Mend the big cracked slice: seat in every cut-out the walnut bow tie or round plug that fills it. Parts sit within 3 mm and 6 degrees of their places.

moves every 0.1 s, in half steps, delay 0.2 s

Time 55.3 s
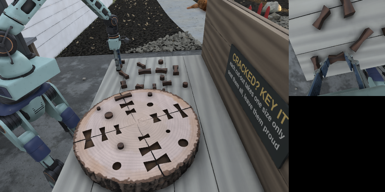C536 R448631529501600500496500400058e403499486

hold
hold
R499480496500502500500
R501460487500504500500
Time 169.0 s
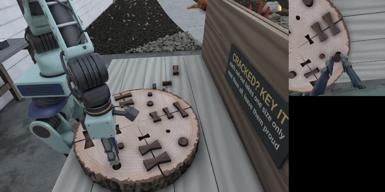C536 R466611335501600499509499400026e430484392

hold
hold
hold
hold
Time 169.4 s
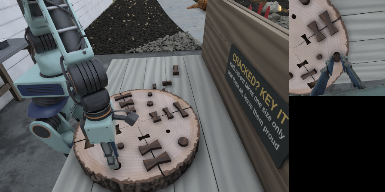C536 R466613334501600499509499400026e430486391

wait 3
R504504499501500497500
R508510502
R506512501
R503510501
R500514500
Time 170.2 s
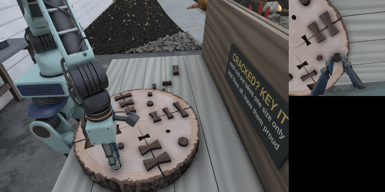C536 R467614334502600499509499400026e430486391

R500520500
R500528500
R500532500
R500528500
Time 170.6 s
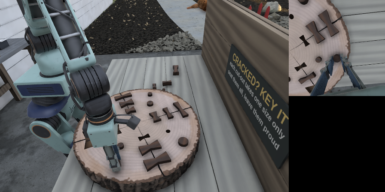C536 R467617334502600499509499400026e431487390

R500520500
R500512500
R500504500
R500502500
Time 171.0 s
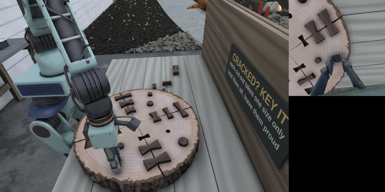C536 R467618334502600499509498400026e432488389

hold
R500500500
hold
R500500500500502500511
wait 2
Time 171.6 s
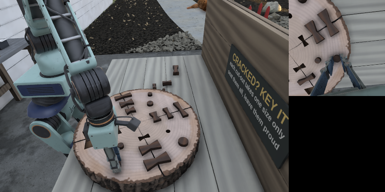C536 R467618334502600499509499400026e432488389

R500500500
hold
hold
R503482508
R508464519
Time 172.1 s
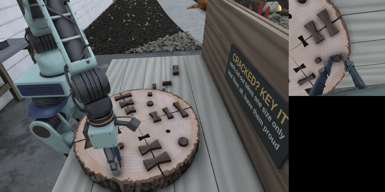C536 R467618334502600499508499400037e432488389

R518456541
R527458566501502502540
R535466585501504502540
R538476592501502502540
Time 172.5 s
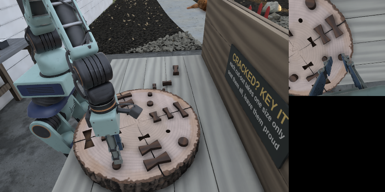C536 R470611341502600499507498400037e431484394

R541484597500502500540
R541488600500504500540
R540492599501504502529
R543496599503504501500
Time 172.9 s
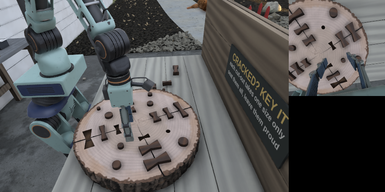C536 R479606361502600498505498400084e431477407

R543500599
R541502600502502499500
R540502599500504500500
R541502600501504502500
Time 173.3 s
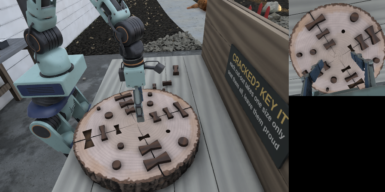C536 R488605383502600499503499400106e433474417

R541506597501504502500
R543508599
R541508597502502499500
R541508600502504499500
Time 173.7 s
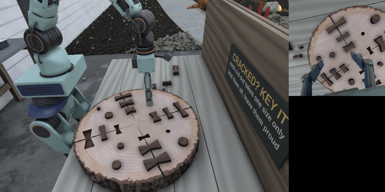C536 R497606405501600498499498400106e437474426

R540510599
R541510597502502499500
R541512597502504499500
R540512596500504500500
